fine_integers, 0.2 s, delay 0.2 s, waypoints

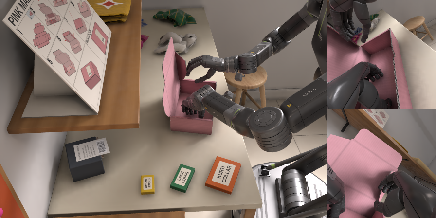R 505 -67 932, 67 3 -74, 74 -9 67, 31, tips 15 24 124, 21 70 126, 4 69 125, -12 70 122, -27 72 109. L 478 53 817, 1 -1 -100, -37 93 -1, 61, tips 15 -8 124, 21 -84 126, 4 -84 125, -13 -85 122, -28 -87 109. Base. Camera 441 1062 1750, 13 -74 -66, -99 -15 -2
50461,-6679,93193,18831,17418,7527,3092,1486,2389,12432,2118,7036,12568,385,6926,12530,-1232,6982,12155,-2724,7196,10877,47798,5284,81692,-5861,30816,-190,6148,1518,-753,12370,2140,-8399,12562,416,-8404,12509,-1267,-8458,12175,-2775,-8716,10922,0,0,0

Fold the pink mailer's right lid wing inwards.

47334,-6742,94097,18529,18687,7271,3042,1434,2373,12380,2121,6969,12557,390,6967,12518,-1229,6903,12152,-2731,7154,10923,47464,5559,80399,-5925,30903,-133,5807,1518,-1064,12407,2136,-8331,12587,408,-8368,12477,-1263,-8478,12176,-2763,-8664,10927,13,9,-3
